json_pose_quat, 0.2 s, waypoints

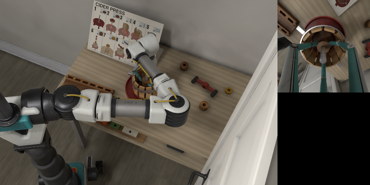R 315 -539 167, 0 1 -100, -23 -97 -1, 41, tips 0 -28 199, 24 13 199, -23 13 199. Base. Camera -576 -401 1595, 50 -5 -87, -12 -99 -1
{"arm": {"position": [0.315, -0.539, 0.167], "rotation": [0.006, -0.993, 0.117, -0.002], "gripper": 0.041, "thumb": [0.000, -0.028, 0.199], "index": [0.024, 0.013, 0.199], "middle": [-0.023, 0.013, 0.199]}, "base": [0.000, 0.000, 0.000]}

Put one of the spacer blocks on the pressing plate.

{"arm": {"gripper": 0.042, "index": [0.024, 0.014, 0.199], "middle": [-0.024, 0.013, 0.199]}}
